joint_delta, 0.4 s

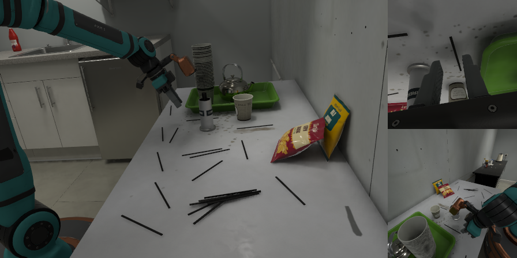R joints -77 -3 120 -30 49 71, 272 556 77, 43 19 -88, -41 91 0, 28. Camera 857 -414 431, -44 81 -38, 89 44 -11

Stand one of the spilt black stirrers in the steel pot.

R501528539327428652496
